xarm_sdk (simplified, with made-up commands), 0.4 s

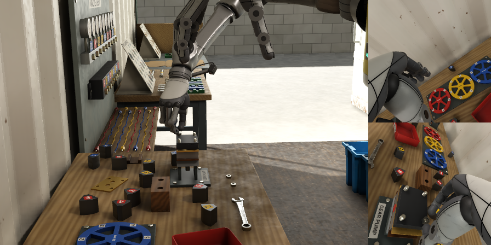R 573 -255 979, -1 -1 -100, 38 92 -1, 9, tips 17 33 123, 18 69 124, 7 47 80, -11 44 71. L 498 341 1266, 0 0 -100, -100 0 0, 104, tips 9 10 133, 25 -112 135, 6 -113 135, -11 -113 131. Base. Camera 571 1071 1349, -1 -97 -25, -100 2 -2
right.set_servo_cartesian([572.6, -255.1, 978.9, -179.3, -0.2, 157.5])
right.set_gripper_position(72)
right.move_thumb(16.7, 32.9, 122.5)
right.move_index(18.2, 68.9, 123.6)
right.move_middle(6.8, 46.7, 80.0)
right.move_ring(-11.0, 43.6, 71.4)
left.set_servo_cartesian([498.5, 341.2, 1266.1, 179.9, 0.0, -89.9])
left.set_gripper_position(850)
left.move_thumb(8.8, 9.9, 133.1)
left.move_index(24.9, -112.5, 134.8)
left.move_middle(6.5, -112.6, 135.3)
left.move_ring(-11.4, -113.1, 131.3)
base.move(0.0, 0.0, 0.0)

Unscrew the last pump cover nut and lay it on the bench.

right.set_servo_cartesian([573.6, -252.5, 981.6, -180.2, 0.0, 121.5])
right.set_gripper_position(73)
right.move_thumb(16.6, 33.1, 122.5)
right.move_index(18.2, 68.7, 123.5)
right.move_middle(6.8, 46.5, 79.8)
right.move_ring(-10.9, 43.6, 71.5)
left.set_servo_cartesian([499.5, 342.2, 1265.4, 179.9, 0.1, -89.9])
base.move(0.0, 0.1, 0.0)
